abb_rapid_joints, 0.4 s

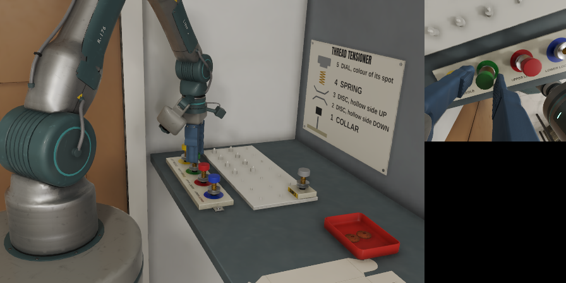R joints 8 29 113 0 38 -105, 518 -71 62, 0 0 -100, -99 -11 0, 38. Torso joints 124. Base. Camera -549 -507 517, 89 32 -33, 34 -94 2
MoveAbsJ [8.3,29.1,113.5,0.3,37.6,-104.8], vmax, fine, tool0;
g_MoveTo 38.1;
Set_torso [123.5];
Set_base [0.0,0.0,0.0];

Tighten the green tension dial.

MoveAbsJ [9.6,30.2,111.4,-0.1,38.5,-160.5], vmax, fine, tool0;
Set_base [0.1,0.0,0.0];
